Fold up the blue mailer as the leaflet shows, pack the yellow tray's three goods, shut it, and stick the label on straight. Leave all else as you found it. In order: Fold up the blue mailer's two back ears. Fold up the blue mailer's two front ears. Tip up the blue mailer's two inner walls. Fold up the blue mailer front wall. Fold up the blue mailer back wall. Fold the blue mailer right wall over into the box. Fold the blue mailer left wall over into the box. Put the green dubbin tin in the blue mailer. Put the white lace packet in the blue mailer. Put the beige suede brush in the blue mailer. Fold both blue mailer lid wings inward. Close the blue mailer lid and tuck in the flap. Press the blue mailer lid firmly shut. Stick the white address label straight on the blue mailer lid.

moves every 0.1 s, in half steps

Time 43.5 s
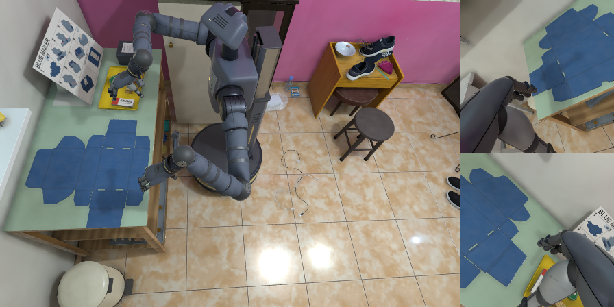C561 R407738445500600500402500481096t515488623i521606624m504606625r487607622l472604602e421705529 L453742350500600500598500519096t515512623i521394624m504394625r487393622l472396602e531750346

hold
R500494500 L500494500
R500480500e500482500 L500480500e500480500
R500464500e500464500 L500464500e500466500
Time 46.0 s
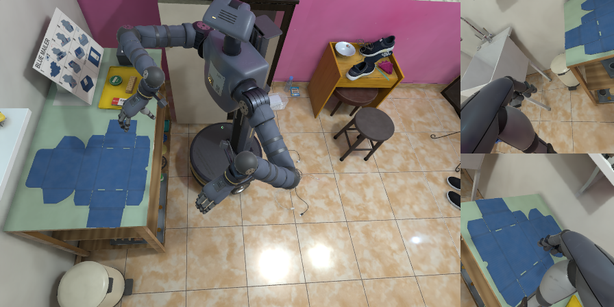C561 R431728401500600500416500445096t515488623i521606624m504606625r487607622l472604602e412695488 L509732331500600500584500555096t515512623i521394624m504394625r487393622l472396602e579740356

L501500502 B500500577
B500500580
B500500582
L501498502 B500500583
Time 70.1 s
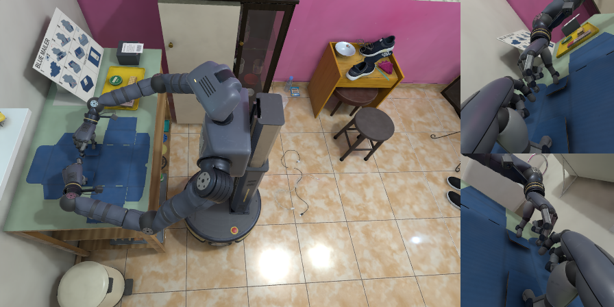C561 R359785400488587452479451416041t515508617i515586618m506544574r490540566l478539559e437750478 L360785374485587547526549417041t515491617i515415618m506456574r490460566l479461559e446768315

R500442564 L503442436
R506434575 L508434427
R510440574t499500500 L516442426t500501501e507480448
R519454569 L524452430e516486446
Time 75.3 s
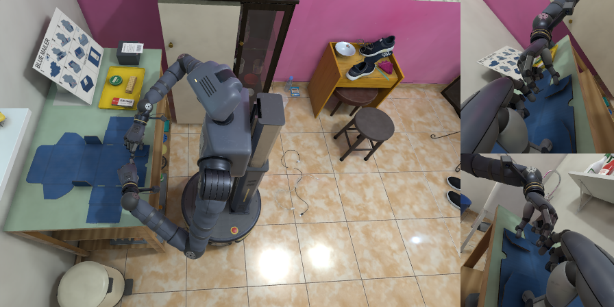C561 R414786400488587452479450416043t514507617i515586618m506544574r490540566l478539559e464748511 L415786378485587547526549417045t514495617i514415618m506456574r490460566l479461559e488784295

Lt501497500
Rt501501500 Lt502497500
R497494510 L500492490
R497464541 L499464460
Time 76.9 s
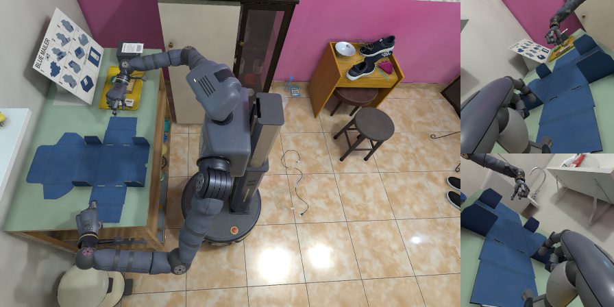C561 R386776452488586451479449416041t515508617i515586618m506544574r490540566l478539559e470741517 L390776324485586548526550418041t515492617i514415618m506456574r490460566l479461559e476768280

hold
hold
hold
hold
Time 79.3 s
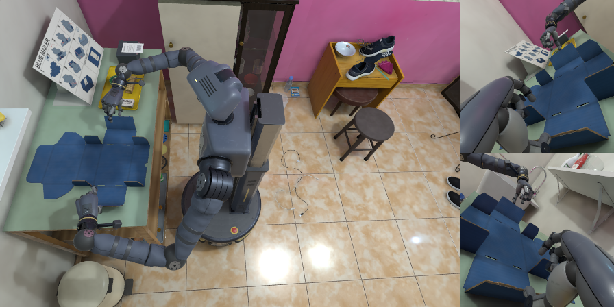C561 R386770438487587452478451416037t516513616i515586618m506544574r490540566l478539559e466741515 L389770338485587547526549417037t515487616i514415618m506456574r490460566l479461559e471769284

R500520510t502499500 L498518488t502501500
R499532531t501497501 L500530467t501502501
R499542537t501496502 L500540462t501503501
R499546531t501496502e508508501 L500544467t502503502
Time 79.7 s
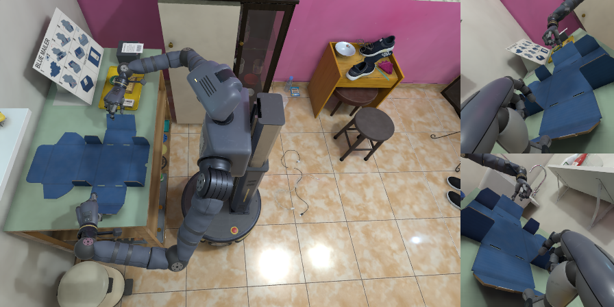C561 R386776445487587452478451416042t515508617i515586618m506544574r490540566l478539559e468742515 L389776331485587547526549417041t514492616i514415618m506456574r490460566l479461559e473769283

R501532514 L499532483
hold
hold
Rt503504500 Lt502497500
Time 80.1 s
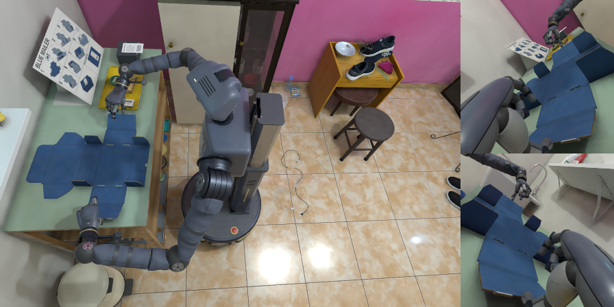C561 R386778447488587452478450416045t514505617i515586618m506544574r490540566l478539559e468742516 L389778330486587547526549417044t515494618i514415618m506456574r490460566l479461559e474770283

R501496494 L501496504t502496500
R501468489500502500500t503505500 L500468513502500499500
R503442478500508500500 L499440524500502497500t502496500
R506444457502522499500t500502500 L496444547497506492500t501499500
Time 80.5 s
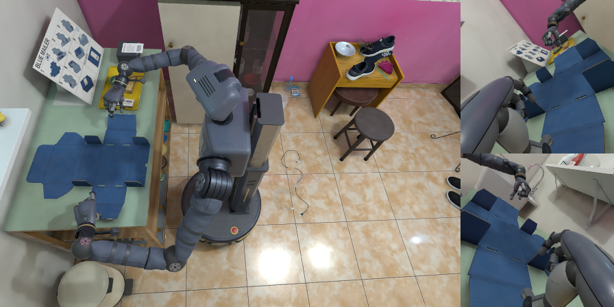C561 R386770443485587453474451417040t517510618i515586618m506544574r490540566l478539559e468740517 L389770333488587547526548416040t516490618i514415618m506456574r490460566l479461559e472768282

R510462439502534496500t499499500 L495464568493510488500t499501500
R509478434500534497500t498498500e506468513 L495480571492512486500
R508486443502530499500e495462509 L493490562493510488500
R508490445502528499500 L495494558494508489500
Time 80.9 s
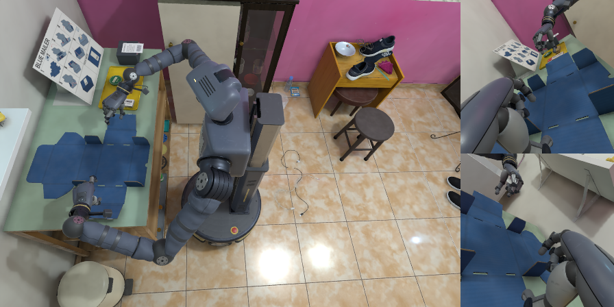C561 R388766430477589460454454424041t515508618i515586618m506544574r490540566l478539559e469733520 L388767348500591542523541412041t516491618i514415618m506456574r490460566l479461559e461765287

R509492447502528499500 L497494554495508491500
R509494450502524499500 L496494549495508491500
R507494454502522499500 L496496547495506491500
R505494455500524497500e480540478 L496496547497506492500
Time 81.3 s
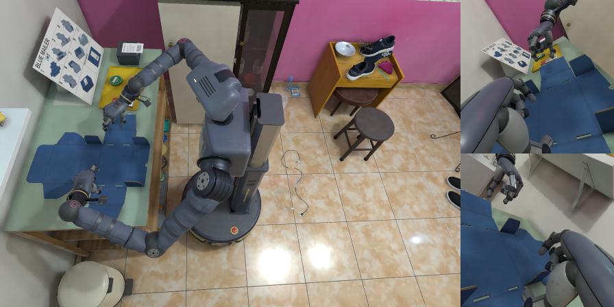C561 R390765419471589466441455433042t515508618i515586618m506544574r490540566l478539559e465730518 L387766359509592538521536409041t516491618i514415618m506456574r490460566l479461559e453763294

R507494448503528498500e474566464 L495496555495508491500
R511494433503538498500e456576441 L494492576492512486500
R516494424503544498500 L492492593490514485500
R525498429503544500500 L492496596491514482500
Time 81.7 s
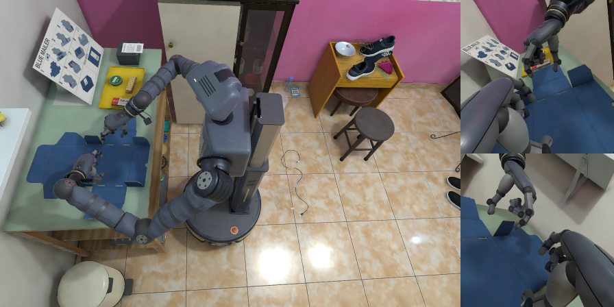C561 R393764405465591476423458451042t515508618i515586618m506544574r490540566l478539559e456745506 L386764376522592532516529405041t516491618i514415618m506456574r490460566l479461559e443759305

R538504442503542500500 L493504587492512483500
R552512453501540502500 L496514575493510488500
R561522464501536502500 L497530561493508491500
R571532477501532504500e497556431 L497548548495508494500
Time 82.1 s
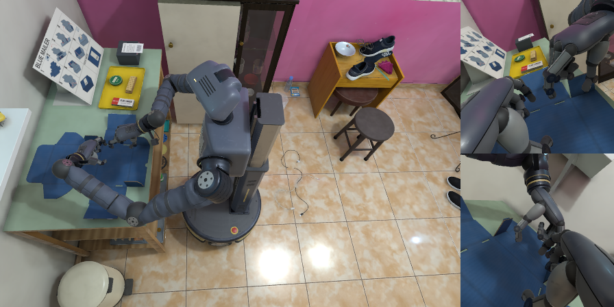C561 R404767396459590487413457475042t515508618i515586618m506544574r490540566l478539559e449760487 L386769391533591524510522403041t516491618i514415618m506456574r490460566l479461559e435755319

R578538486501528504500e510554441 L498564532498506494500
R583540493500528503500e518556442 L499578518
R573534496501522502500 L501574507
R540520496503512500500 L501540502
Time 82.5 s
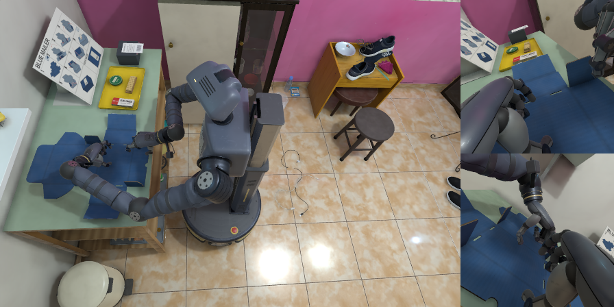C561 R420774395455589494411455491042t515508618i515586618m506544574r490540566l478539559e452771475 L386784395536590523509521403041t516491618i514415618m506456574r490460566l479461559e436758325

R512508498503504500500 L500510500
hold
hold
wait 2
L500498500
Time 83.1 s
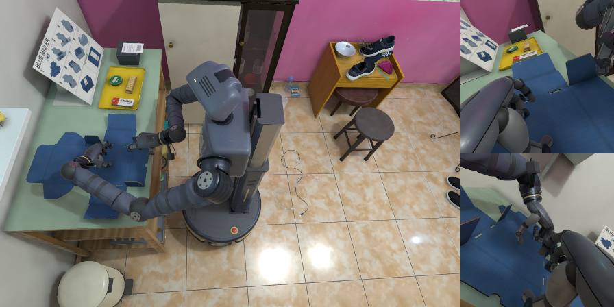C561 R420775395455589495411455492042t515508618i515586618m506544574r490540566l478539559e453772474 L386784395536591523509521403041t516491618i514415618m506456574r490460566l479461559e436759325

L500496500
hold
hold
L502500499
R500502500 L500502500
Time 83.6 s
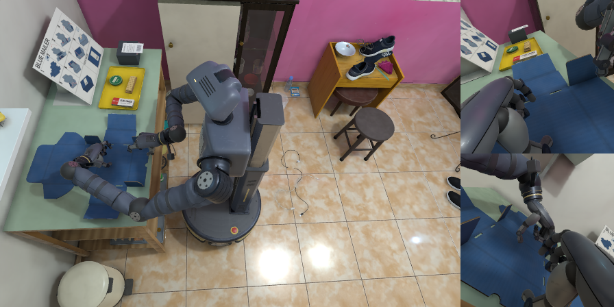C561 R420775395455589495411455492042t515508618i515586618m506544574r490540566l478539559e453772474 L386784395536591523509521403041t516491618i514415618m506456574r490460566l479461559e436759325

R501522502500500503500 L501518502
R505548503499500506500 L501538504
R507560505499500506500 L502540503
R505560503501498507500e526506523 L503528500
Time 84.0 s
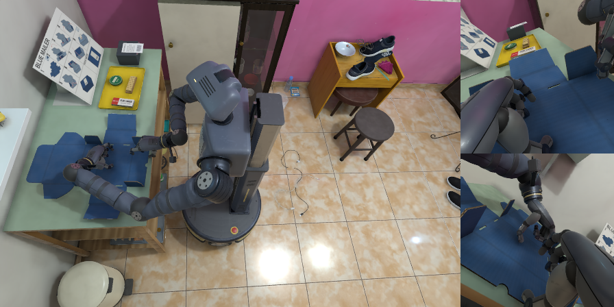C561 R421783396452588495413452492042t515508618i515586618m506544574r490540566l478539559e457774478 L386790395536590523509521403041t516491617i514415618m506456574r490460566l479461559e437760326

R496542501e511500517 L503520500
R480518501e499496508 Lt498501500
R480506501e497496502 L504518502499500498500t498502500
R487504503e498496501 Lt497503501
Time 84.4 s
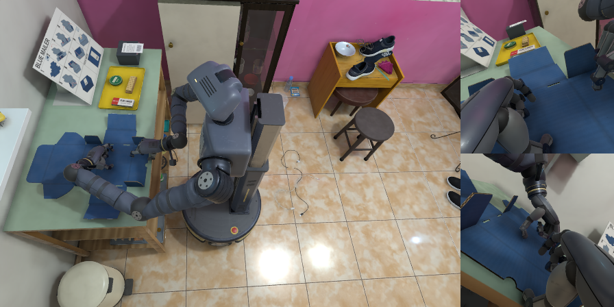C561 R419788395450587495414450491041t515509617i515586618m506544574r490540566l478539559e458774480 L386790395535591522509520402039t517490616i514415618m506456574r490460566l479461559e437760326

R492498503500502500500e497498500
R493490501
R493482501t499499500 Lt497504502
R494476499 Lt496504502
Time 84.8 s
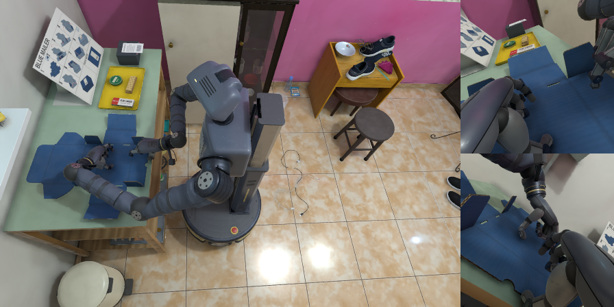C561 R418786396451587496414450491043t516506618i515586618m506544574r490540566l478539559e458773479 L386790395535591521509519402040t517490616i514415618m506456574r490460566l479461559e437760326

R492474499
R489472499t500501500 L503516500
R484468500 Lt495504502
R482468499e478484495 Lt495505502
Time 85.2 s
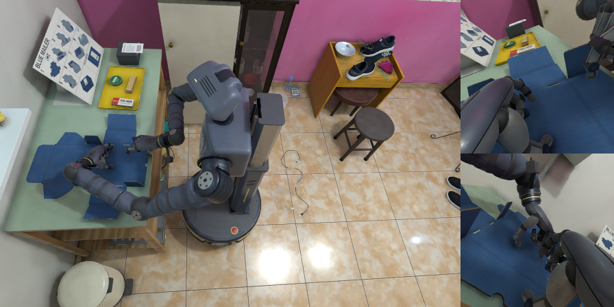C561 R416780395450587495414450492042t515508617i515586618m506544574r490540566l478539559e455772478 L386790395535591521509519402040t516491617i514415618m506456574r490460566l479461559e437760326

R476466499
R469468499 Lt495505501
R463472499
R459476499 Lt494505501
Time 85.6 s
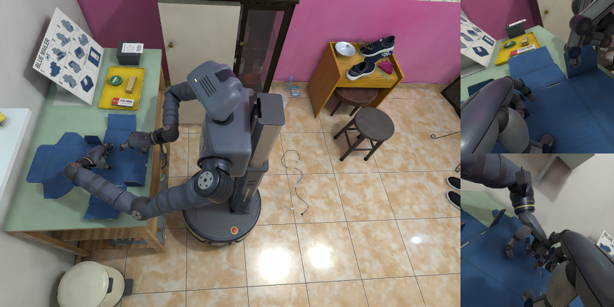C561 R410773395450587495414450491042t515508617i515586618m506544574r490540566l478539559e450768477 L386790395535591521509519402040t516491617i514415618m506456574r490460566l479461559e437760326

R457482501
R457488501
R464508500500500490500e488488502 Lt494506501
R476530499501500479500e492492499
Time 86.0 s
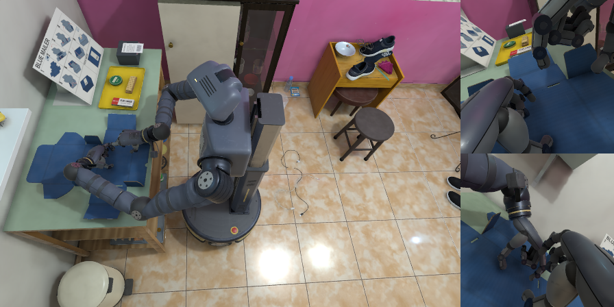C561 R402771395453588495412453491042t515508617i515586618m506544574r490540566l478539559e447766477 L386790395535591521509519402041t516491617i514415618m506456574r490460566l479461559e437760326

R486534498501500476500 Lt493506501
R492530499503500478500
R494526499503500478500
R494526499501500476500 Lt493506500
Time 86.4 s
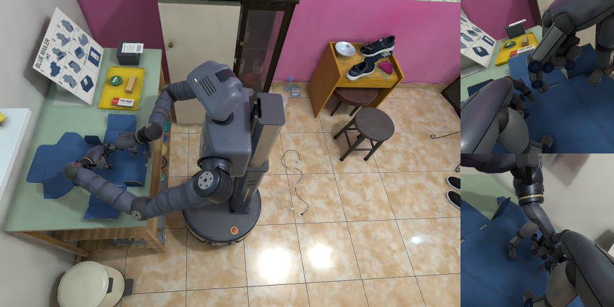C561 R401778395469595497405469491042t515508617i515586618m506544574r490540566l478539559e447765475 L386790395535591521509519402041t516491618i514415618m506456574r490460566l479461559e437760326

R494526499501500476500
R497526500503500478500
R497526500503500478500
R496526501503500478500 Lt493505500
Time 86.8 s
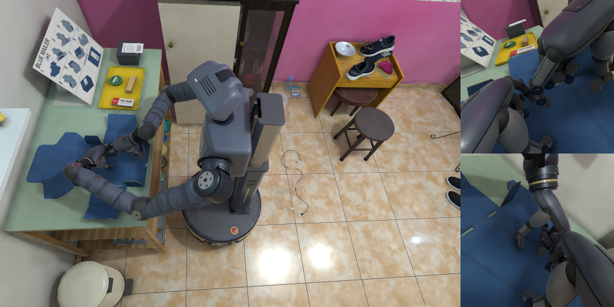C561 R401783395484599498402484490042t515508617i515586618m506544574r490540566l478539559e446766473 L386790395535591521509519402041t515492617i514415618m506456574r490460566l479461559e437760326

R497524500503500478500
R499522498501500479500
R497520500501500479500
R498522501502500480500e492494493 Lt493504500
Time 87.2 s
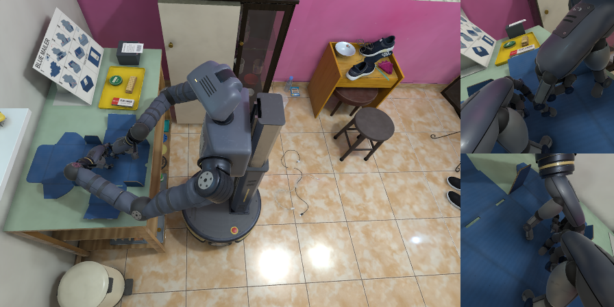C561 R402788395503600500401503490042t515508617i515586618m506544574r490540566l478539559e445766471 L386790395535591521509519402041t515492617i514415618m506456574r490460566l479461559e437760326

R500522500502500486500
R500526500
R500518500501500494500
R498512501503500490500 Lt494504500
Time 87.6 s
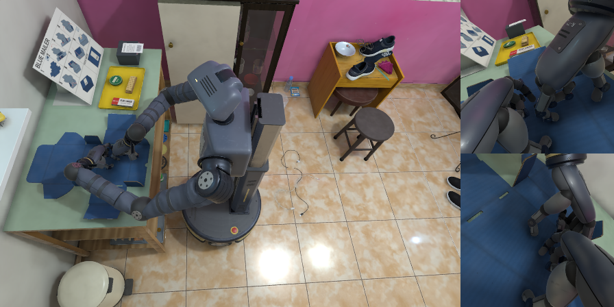C561 R402791395509600500401509490042t515508617i515586617m506544574r490540566l478539559e445766471 L386790395535591521509519402041t514491617i514415618m506456574r490460566l479461559e437760326

R497512500501500489500 Lt494503500
Ri500500501 Lt495503500
hold
hold
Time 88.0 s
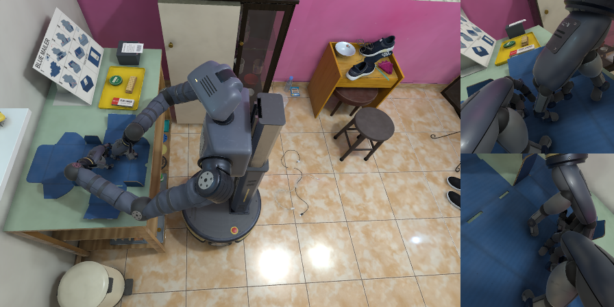C561 R402791395512599500401512491041t515508617i515585617m506544574r490540566l478539559e444766470 L386790395535591521509519402041t514491616i514415618m506456574r490460566l479461559e437760326

R504478502500498500500i500501502
R511444501499498506500 Lt495503500
R524440501499500521500
R541460501499500537500i500499499
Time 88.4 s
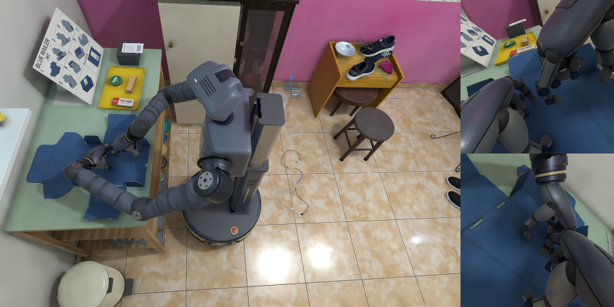C561 R406781395500600500401500490042t515508617i515586619m506544574r490540566l478539559e443764471 L386790395536591521509519402041t515491616i514415618m506456574r490460566l479461559e437760326

R555478502498500545500 Lt494504500
R559486504496500549500
R560492501495500552500e526516520
R557492501496500549500e521514514 Lt494505500
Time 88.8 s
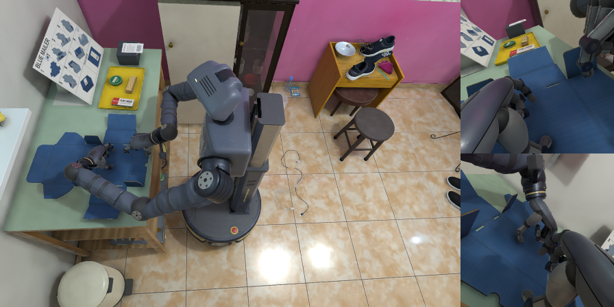C561 R418777395463593497408463490042t515508617i515585618m506544574r490540566l478539559e449768475 L386790395536591521509519402041t515492616i514415618m506456574r490460566l479461559e437760326

R536494500495500529500e512510506
hold
hold
hold
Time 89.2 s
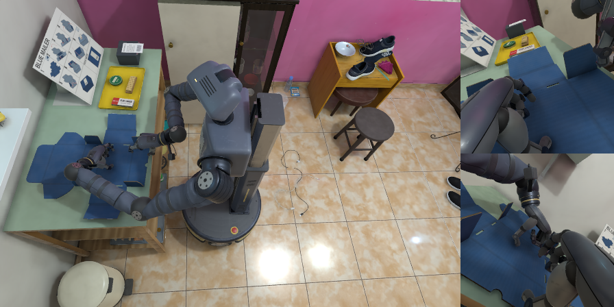C561 R421777396455589495411455491042t515508617i515585618m506544574r490540566l478539559e450769476 L386790395536591521509519402042t515492615i514415618m506456574r490460566l479461559e437760326

Lt494505500
Lt494506500
hold
R494502499
hold
Lt494507499
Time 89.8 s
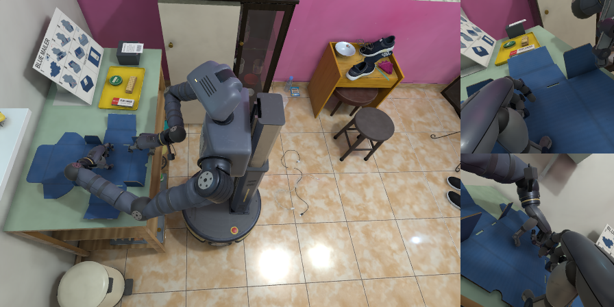C561 R420777395455589495411455491042t515508617i515585618m506544574r490540566l478539559e450769476 L386790395536591522509519402042t515493615i514415618m506456574r490460566l479461559e437760326

hold
hold
R502524499501500504500 Lt494507500
R504546499501500507500
R506556501499500506500
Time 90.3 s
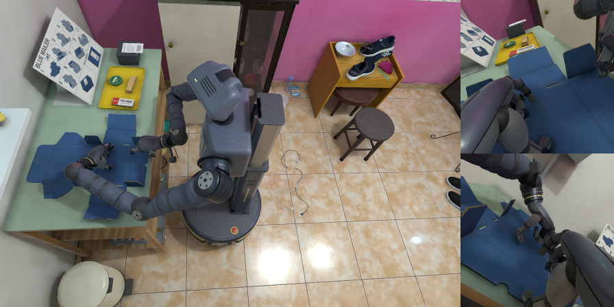C561 R421783395452588496413452491042t515508617i515585618m506544574r490540566l478539559e453770478 L386790395536591522509520402043t515493614i514415618m506456574r490460566l479461559e437760326

R501552502499500506500
R488532502e507500512
R479512499e495492507 Lt495507500
R479506499e494492502
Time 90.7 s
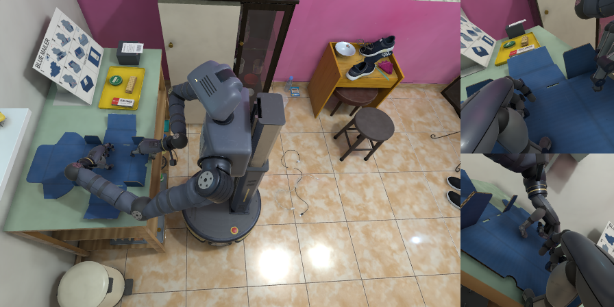C561 R419788396450587495414450491040t515509617i515585618m506544574r490540566l478539559e455771480 L386790395535591522509520402043t514493614i514415618m506456574r490460566l479461559e437760326

R486506498
hold
hold
R492500499 Lt496507500
R492496499t501499500
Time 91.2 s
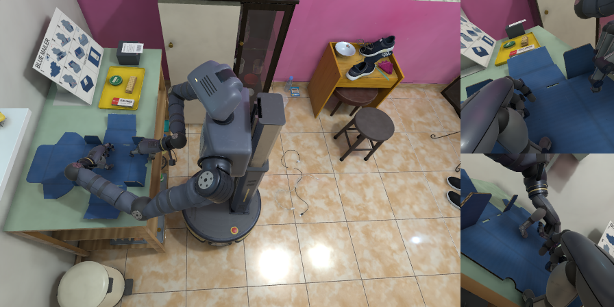C561 R419788395451587495413451491041t515508617i515585618m506544574r490540566l478539559e454771480 L386790395535591522509520402043t514493614i514415618m506456574r490460566l479461559e437760326

R492492499
R493486501
R494482499
R492480499t500502500
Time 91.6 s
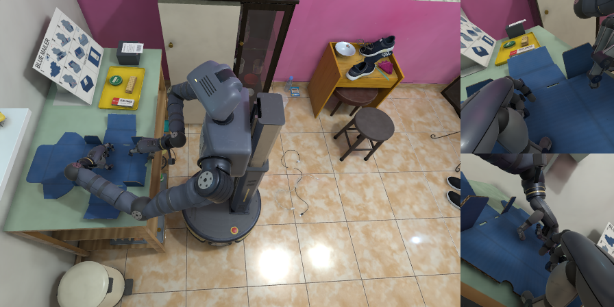C561 R418785396451587495414450491043t516507617i515585618m506544574r490540566l478539559e454770479 L386790395535591522509520402043t515494614i514415618m506456574r490460566l479461559e437760326

R490476497 Lt496507500
R489474499t499501500
R486472498
R479468499e479482496
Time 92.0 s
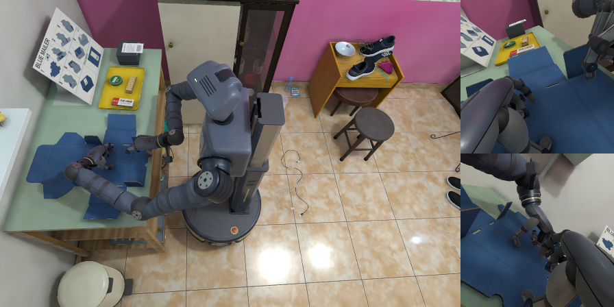C561 R416780395450587495414450491041t515508617i515585618m506544574r490540566l478539559e451769478 L386790395535591522509520402043t515494614i514415618m506456574r490460566l479461559e437760326

R473466498e478480497
R472470500e480482498
R482484499
R492494499
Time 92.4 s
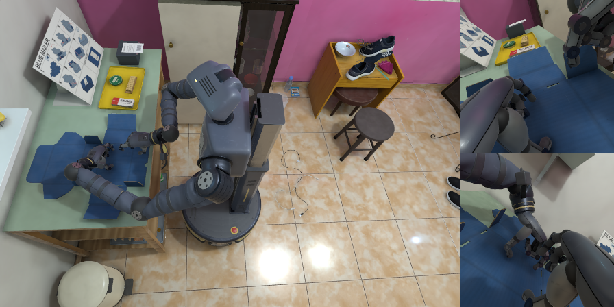C561 R411773395450587495414450491041t515508617i515585618m506544574r490540566l478539559e447765478 L386790395535591522509520402043t515494614i514415618m506456574r490460566l479461559e437760326

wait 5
R499502498
hold
hold
hold
R506488511505478493500t500503498i500499500
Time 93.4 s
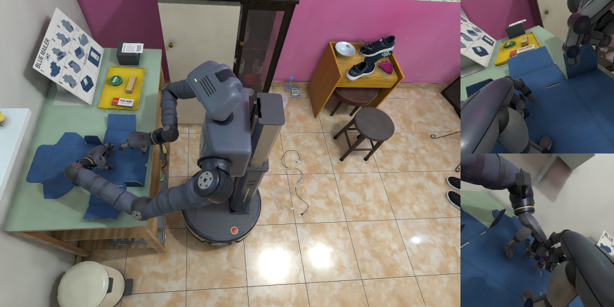C561 R411773395450587495414450491041t515508617i515585618m506544574r490540566l478539559e447765478 L386790395535591522509520402043t515494614i514415618m506456574r490460566l479461559e437760326

R513474520512456486500t501506500i501494500m500500499r500500499l501500499
R517466525513448484500t500501498i500497495m500499500r500501500l501500500
R517468522513448484500t500503493i500497493e508422588
R515472522513448484500i500499493e513414581
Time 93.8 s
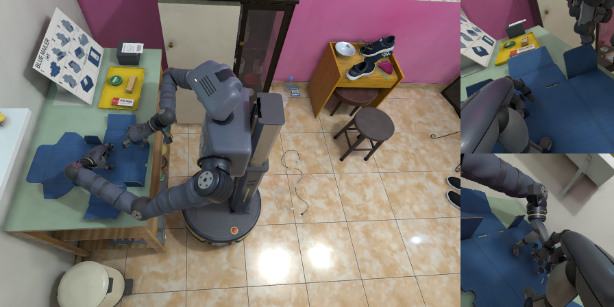C561 R414768399461591489417460461035t515512616i515581615m506543574r490540566l479539559e448752495 L386790396535591522509520402043t515494614i514415618m506456574r490460566l479461559e437760326

R513474523515448483500t501503493i501497494
R511484524514448486500t501503496i501496496m500501500
R507494525516448488500t501504498i501496498
R502506529517448492500t501505499i501496500
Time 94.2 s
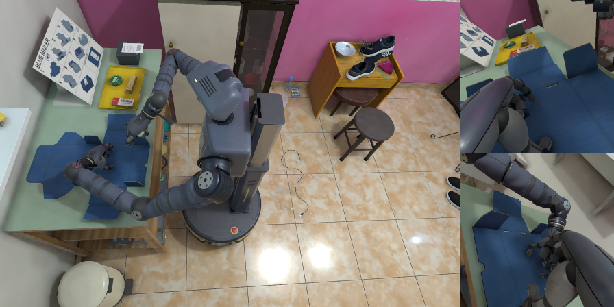C561 R419764405477597488439476425029t516516607i516576608m506544574r490541566l479539559e453736508 L386790396535591522509520402043t515494614i514415618m506456574r490460566l479461559e437760326

R500514528516448495500t500503499i500497499r500500499
R498522530518448496500t501509498i501491497m500500497r500500497l500500498
R495526529519446495500t500503500i500496500m500499500r500499500l500499500
R495528529520446497500t501502500m500500501
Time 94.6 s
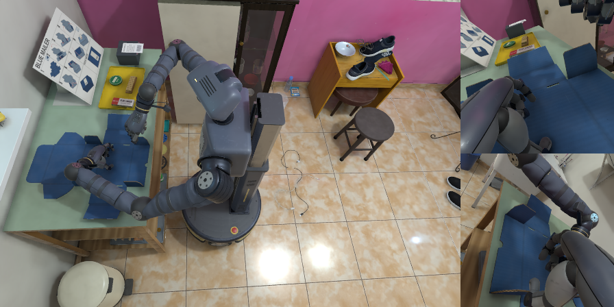C561 R419768411484598493473489404017t517524606i517569606m506544573r490540565l479539558e457729513 L386790396535591522509520402043t515494614i514415618m506456574r490460566l479461559e437760326

R497530528519450498500i500498502l500500501
R499538521513462497500t500502500
R500552513509474498500t500503500i500495500
R499558506t500504500i500496500
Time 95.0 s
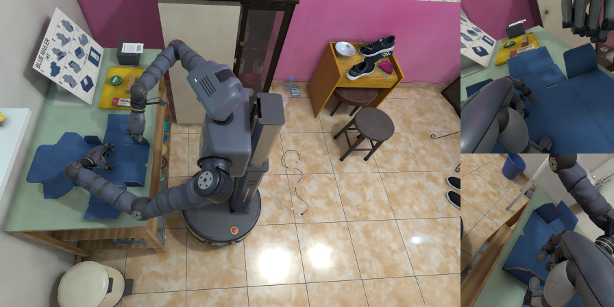C561 R419776417486599499501499400016t517525606i517567608m506544574r490540566l479539559e456729512 L386790396535591522509520402043t515494614i514415618m506456574r490460566l479461559e437760326

R498556501t501504500i501496500
R497550500
R499542498t501507500i501495500
R499526498t500501499i500497498m500500499
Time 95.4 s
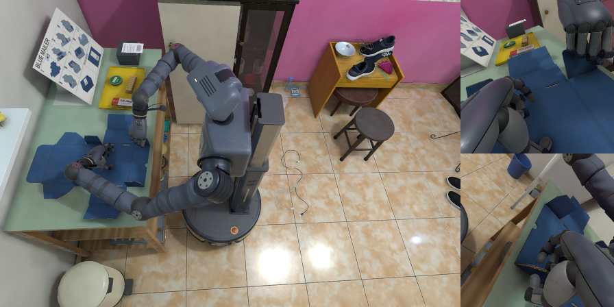C561 R419787417486599499503500400009t518529606i518562608m506544574r490540566l479539559e457734512 L386790395535591522509520402043t515494614i514415618m506456574r490460566l479461559e437760326

Rt500507497i501491496m500500497r500501498l500500498
Rt500502500i500498500m500499500r500501500l500500501
Rm500500501l500500501
Rt500502499i500499500m500500501r499500500l500500501
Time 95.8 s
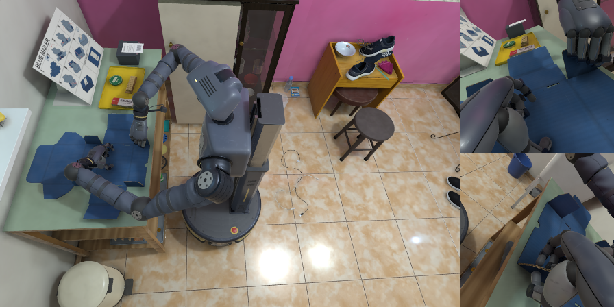C561 R419788417486599500503500400002t518533606i519558607m506543574r490541566l479539560e457734512 L386790396535591522509520402043t515494614i514415618m506456574r490460566l479461559e437760326

Rt501508495i502492495m500500497r500500497l500500497
Rt501510494i502489494r500500497l501500497
Rt501507497i501495498m500500497r500500497
Rt501510495i501495497m500500497r500500497l501501498
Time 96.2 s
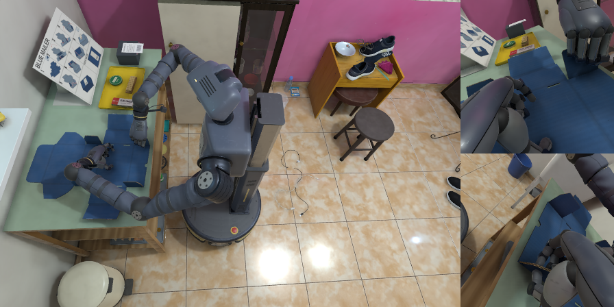C561 R419788417486599500503500400000t518535604i520551604m506543571r490541564l479539557e457734512 L386790395535591522509520402044t515494614i514415618m506456574r490460566l479461559e437760326

Rt502513492i502492495m500500497l500500498
Rt502514492i502490495m500500497r500500497l500500498
R499500498500500500500t502518491i502488494m500500497r500500497l500500498
Rm500500497l500501498
